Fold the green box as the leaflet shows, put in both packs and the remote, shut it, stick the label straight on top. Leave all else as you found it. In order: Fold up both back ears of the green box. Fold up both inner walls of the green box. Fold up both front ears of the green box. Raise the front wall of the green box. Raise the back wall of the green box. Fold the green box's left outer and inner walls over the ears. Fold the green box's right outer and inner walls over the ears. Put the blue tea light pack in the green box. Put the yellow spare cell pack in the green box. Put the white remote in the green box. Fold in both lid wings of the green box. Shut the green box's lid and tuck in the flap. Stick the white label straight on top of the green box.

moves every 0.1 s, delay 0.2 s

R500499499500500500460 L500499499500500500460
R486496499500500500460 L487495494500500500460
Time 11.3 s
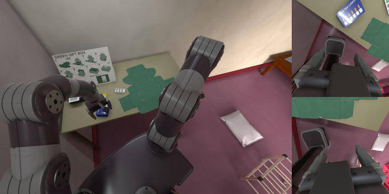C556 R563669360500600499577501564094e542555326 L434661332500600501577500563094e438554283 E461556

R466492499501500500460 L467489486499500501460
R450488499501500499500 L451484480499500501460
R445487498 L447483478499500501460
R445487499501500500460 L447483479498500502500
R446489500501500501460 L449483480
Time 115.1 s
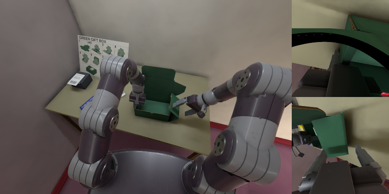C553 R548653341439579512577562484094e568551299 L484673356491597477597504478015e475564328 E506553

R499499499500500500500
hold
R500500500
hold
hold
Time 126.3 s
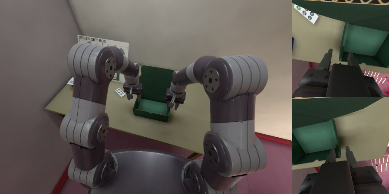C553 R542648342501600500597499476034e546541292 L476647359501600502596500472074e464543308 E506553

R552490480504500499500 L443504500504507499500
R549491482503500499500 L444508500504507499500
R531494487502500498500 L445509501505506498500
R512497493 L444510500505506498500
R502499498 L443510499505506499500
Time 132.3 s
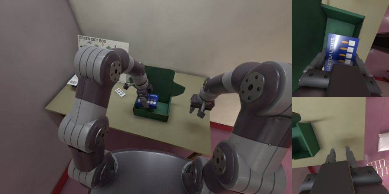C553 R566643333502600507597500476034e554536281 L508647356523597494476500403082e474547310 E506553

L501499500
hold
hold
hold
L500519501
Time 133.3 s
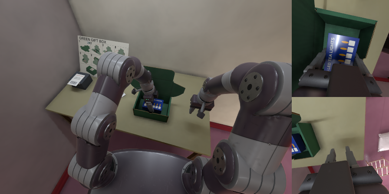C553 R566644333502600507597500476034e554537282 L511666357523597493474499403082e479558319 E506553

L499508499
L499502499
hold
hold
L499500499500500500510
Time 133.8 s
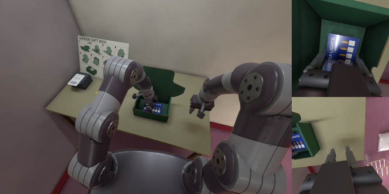C553 R566644333502600507597500476034e554537282 L511672357523597494474500403082e480561322 E506553

hold
hold
hold
L500488499
L500467499
L499451499
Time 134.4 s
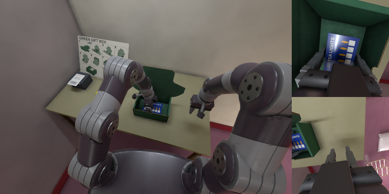C553 R566644333502600507597500476034e554537282 L511672357523597494474500403092e480561321 E506553

L499446499
L488457499499496500500
L469475501499489500500
L454489502499483500500
L448494502499481500500
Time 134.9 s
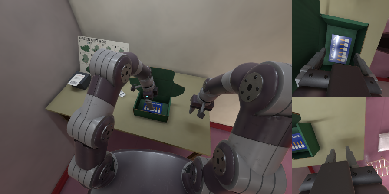C553 R566644333502600507597500476034e554537282 L508650357524597495478500402092e472548312 E506553

L447495502500481500500
L447495502500481501500
L448496503500481501500
L450499506500481501500
L451502511500481501500
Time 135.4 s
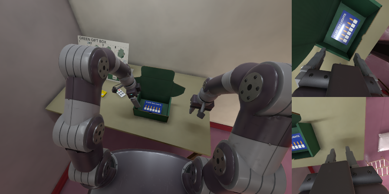C553 R566644333502600507597500476034e554537282 L482647359525597503511500401092e459543308 E506553

L452505515499481501500
L453507519500481501500
L455509522500481501500
L455511523500480501500
L455512524500480501500
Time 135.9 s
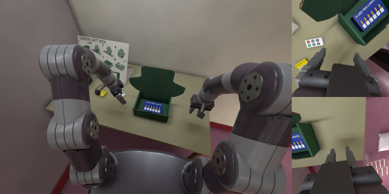C553 R566644333502600507597500476034e555537282 L457649367522597510543500410092e449546312 E506553

L455512524501481501500
L455511524501481501500
L455511524501481501500
L455511524500481501500
L455511524500480500500
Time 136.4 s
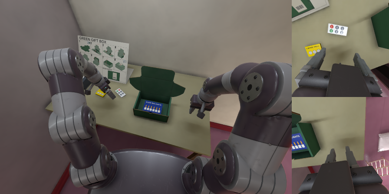C553 R566644333502600507597500476034e555537282 L435655379517597517571499430092e438555320 E506553

L455511524501480501500
L465509518501485501500
L482504509501492501500
L495500502
hold
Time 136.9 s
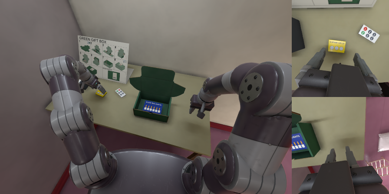C553 R566644333502600507597500476034e555537281 L414661390512597521589499454092e430565326 E506553

hold
hold
L504517507
L507533513500499500500
L506537510
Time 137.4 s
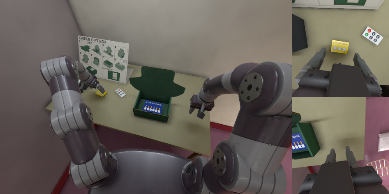C553 R566644333502600507597500476034e555537282 L414661391511597522589500455092e429567327 E506553

L503528504
L501515500
hold
L501500499500500500474
hold
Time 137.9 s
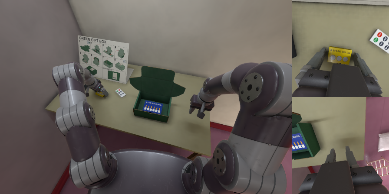C553 R566644333502600507597500476034e555536281 L416675394511597522590500455092e429576332 E506553

hold
hold
L501497498
L499478495
L497460493
L497466494
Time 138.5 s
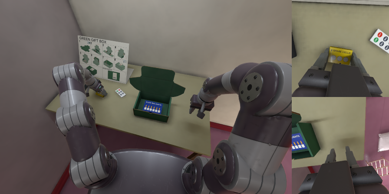C553 R566644333502600507597500476034e555537281 L416674394511597521590500455069e429573331 E506553

L499485497500500500500
hold
hold
L518494492500508500500
L535488485500516500500
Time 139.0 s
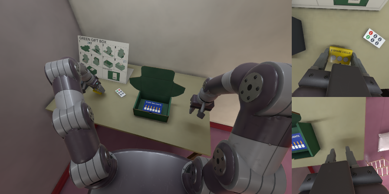C553 R566644333502600507597500476034e555537282 L415664392511597521590500456069e430568328 E506553

L543484481500520500500
L543485481500520500500
L542486481500520500500
L542486481500520499500
L542486481500520499500
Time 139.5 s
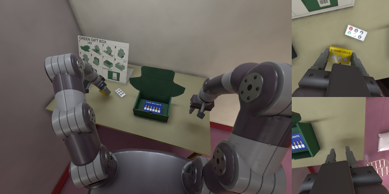C553 R566644333502600507597500476034e554537282 L432659385516597518574501432069e439558323 E506553

L542486481499520499500
L543486481499521500500
L542486481500521500500
L542486481500520499500
L542487480500520499500
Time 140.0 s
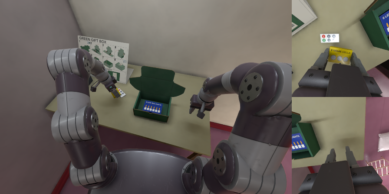C553 R566644333502600507597500476034e555537282 L454652376521597511545501411069e449551317 E506553

L542490480500520499500
L542493480499520499500
L543497480499520500500
L543499480500521500500
L543502479500521499500
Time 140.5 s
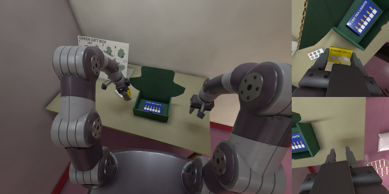C553 R566644333502600507597500476034e554537282 L475647366524597503511500401069e459547312 E506553

L543504480500520499500
L546507488500516499500
L546509497500512499500
L531507501500507499500
hold
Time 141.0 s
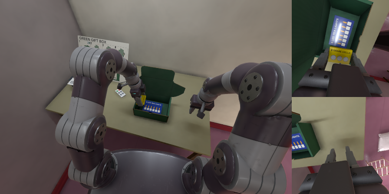C553 R566644333502600507597500476034e554537282 L498650359523597495478500402069e470549313 E506553

hold
hold
hold
hold
L499521500500499500500
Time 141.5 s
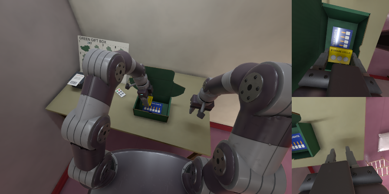C553 R566644333502600507597500476034e554537282 L503651359524597494474500403069e472550313 E506553

L497540500
L497539500500499500500
L498522499
L499509498
hold
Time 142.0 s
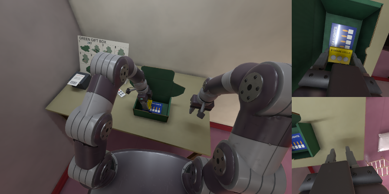C553 R566644333502600507597500476034e554537281 L503664359523597493475499403069e474557319 E506553

hold
hold
L500501498500500500510
hold
hold
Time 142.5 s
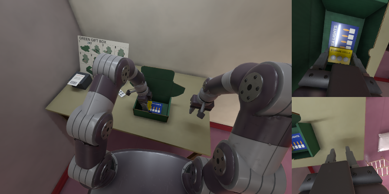C553 R566644333502600507597500476034e554537282 L503665359523597494475500403069e474557319 E506553

L499500499
L499498499
L499485499
L500471499
L500462499
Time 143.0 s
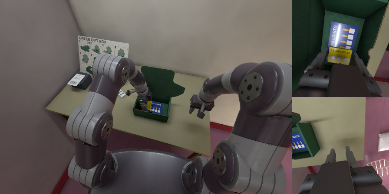C553 R566644333502600507597500476034e554537281 L503664359523597494475500403079e473556318 E506553

L496464499499499500515
L479475499499492500500
L461486499500485500500
L450492499500481500500
L448494500500480500500
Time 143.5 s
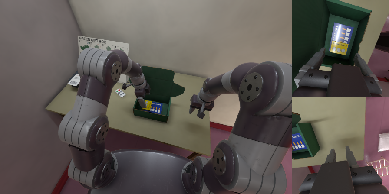C553 R566644333502600507597500476034e554537282 L495649359524597497486500401094e467547311 E506553

L450496503500480501500
L453499507500480501500
L458503514500481501500
L463508522499480501500
L467513531500480501500
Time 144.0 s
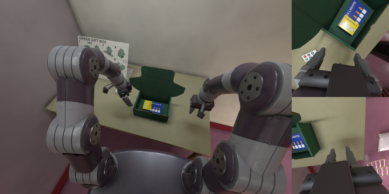C553 R566644333502600507597500476034e554537282 L470648362524597505521500402094e456545309 E506553

L471516537500480501500
L473518539501480500500
L473518540501480500500
L473518540501480501500
L475517538501481501500
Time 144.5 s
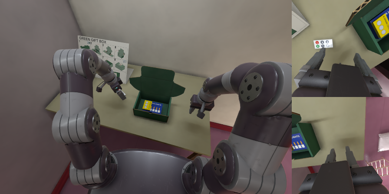C553 R566644333502600507597500476034e554537282 L455656380521597512554499416094e449555321 E506553

L484511525501488501500
hold
L499500501501499500500
hold
hold
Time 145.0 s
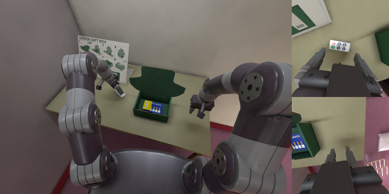C553 R566644333502600507597500476034e555536281 L448661391518597516568500426094e446562327 E506553

hold
L507516506
L512532510
L510537508
L505529504501500501500
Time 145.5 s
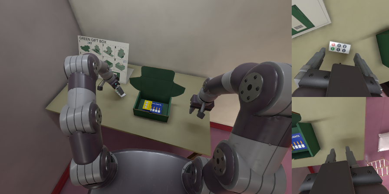C553 R566644333502600507597500476034e555537282 L451667394518597516568499426094e447568331 E506553

L501516500
hold
hold
hold
L500500500500500500488
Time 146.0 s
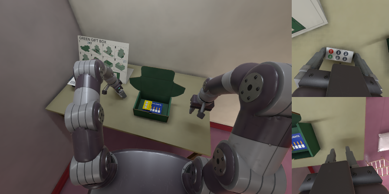C553 R566644333502600507597500476034e554536281 L452675394517597517568501426094e447573334 E506553

hold
hold
hold
L499488498
L496467495
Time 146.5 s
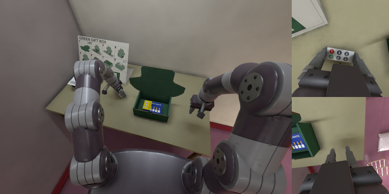C553 R566644333502600507597500476034e554537282 L452675395517597517568501426085e447573334 E506553

L495461495
L497476496
hold
hold
hold
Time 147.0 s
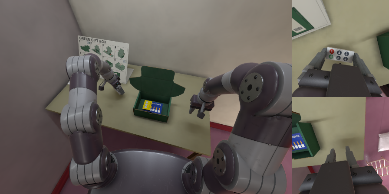C553 R566644333502600507597500476034e554537282 L450664393517597517568501426085e447565330 E506553

L512489484500507499500
R500499498 L524478469500515499500
L531472461500519500500
L532473461500519500500
L531475463499519500500
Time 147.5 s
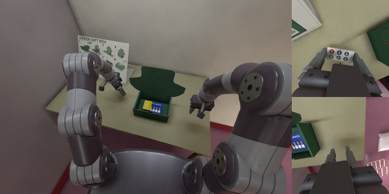C553 R566644333502600507597500476034e555536281 L458657384520597514555501416085e451557323 E506553

L532477464499519500500
L536482467499519499500
L540488470499519499500
L545494474499519499500
L548499477499519500500
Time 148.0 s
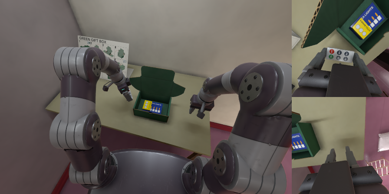C553 R566644333502600507597500476034e554537282 L476648367523597507524501403085e458547311 E506553

L550501479499519500500
L550502480500519499500
L550503480500519499500
L551503482500518499500
L551506490500514499500
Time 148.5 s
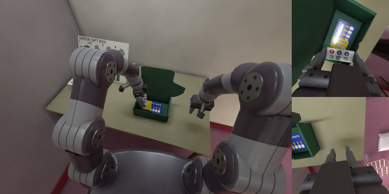C553 R566644333502600507597500476034e554537282 L501648356523597498491500400085e470547308 E506553

L547508499500510499500
L530506502
L512502501500502499500
hold
hold
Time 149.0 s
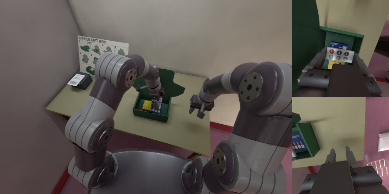C553 R566644333502600507597500476034e554537281 L519651354523597494476500403085e479552311 E506553

L499499499
hold
hold
L503521499
L506540498
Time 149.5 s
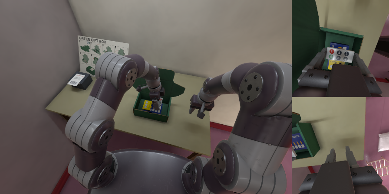C553 R566644333502600507597500476034e554537282 L519651355523597494476500403085e480552311 E506553

L505539498
L501522499
L499509499
hold
hold
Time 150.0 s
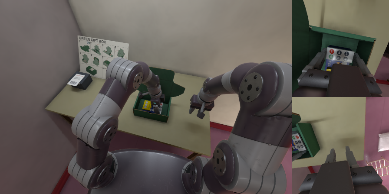C553 R566644333502600507597500476034e554537281 L521665354523597494475500403085e484559316 E506553

hold
R499496504508499499510 L499500499500500500510
R499492509515499497500 L499497499
R498490510519499496500 L499485499
R498489511519499496500 L500470499
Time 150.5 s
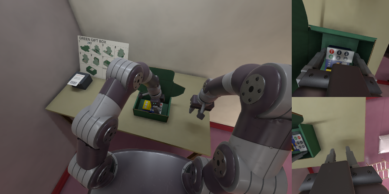C553 R566643335504598517597500477044e553536278 L521665354523597494475500403094e483559316 E506553

R498489511520499496500 L500463499
R498489512520499496500 L498464499500499500500
R498489513519499496500 L487476500499493500500
R498489513519498496500 L475489502499485501500
R498489513518496496500e500501497 L469497503499481501500
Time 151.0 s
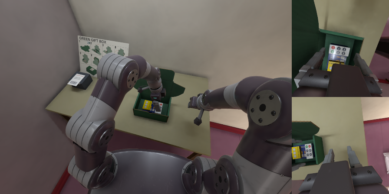C553 R565638341510586550598501479044e551534270 L519650354524597495479500402094e479551310 E506553

R498489512518493495500e501500503 L468497502499480501500
R498489512516490496500e504500507 L468497502499480502500e491494498
R498490511515488496500e503500504 L468497502499480502500e486492496
R499490511513486498500 L468497502499481502500
R499491510512485500500 L468496503500480502500
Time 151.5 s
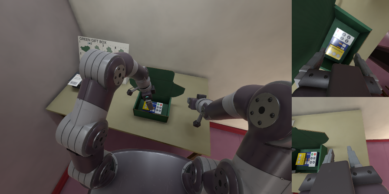C553 R565634348506567574600498493044e552536270 L503650356522597501515498401094e471547308 E506553

R499492509511484503500 L469497502500480502500
R498492508510484504500 L468497502499481502500
R499493508509483505500 L468497502499481502500
R499493508508483506500 L468497503499480502500
R499494506507482506500 L468498503499480502500
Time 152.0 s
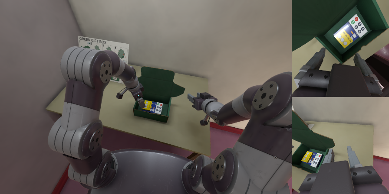C553 R564630353481552583598502521044e560538277 L487648358519598508548498412094e464544305 E506553

R498494505507482505500 L469497504499481502500
R499495505506482504500 L469496504499481502500
R499495505505481504500 L469496505499480502500
R499495505505481503500 L469496507500480502500
R499495504505481501500 L470496509500480502500
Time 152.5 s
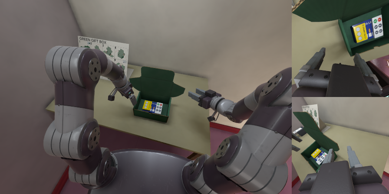C553 R564627357450540577585507552044e573544286 L470647360513599511576498435094e458542304 E506553

R499495504505481500500 L470496510499481502500
R498495505505481499500 L470496511499481502500
R493496507504482499500 L471496512499480502500
R486496509503482499500 L474496512501482502476
R474496513502481499500 L484495514508489502500
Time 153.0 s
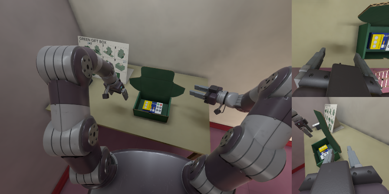C553 R563625360427534559563502578044e580550294 L455645366506599513594499466094e453543306 E506553

R462496516501481499500 L496495515515496502500
R453500516500483500500 L504494515519501502500
R448503514500485501500 L506494515520502502500
R446506513501486500500 L505494516520501502500
R449506512501488500500 L505495517520501502500
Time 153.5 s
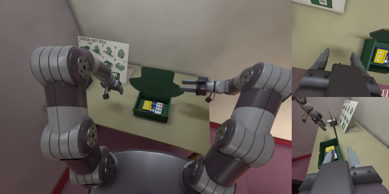C553 R543625368412534533535501594044e574555306 L453643374502593537596508475070e453541302 E506553

R467504507500493500500 L505495517519501502500e503505495
R487501502 L505495516518502502500
L506494515518504502500
L506493516518506501500
L505495516517508498500
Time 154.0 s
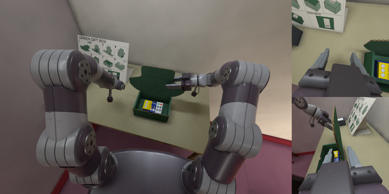C553 R529626371409534522523500597044e567558311 L455639383500576565595520477070e455543300 E506553

L505496515516511495500
L505496513513513492500
L504496511510513490500
L503496510508514488500
L503496510507514487500
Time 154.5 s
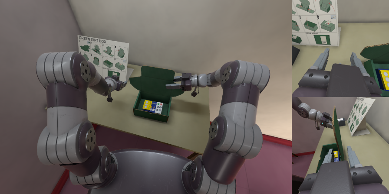C553 R529626371409534522524500597044e567558311 L458637391520556580592518464070e450547306 E506553

L502497509505515487500
L502497508504516488500
L502497507503517490500
L502497507503517491500
L502497508502518493500
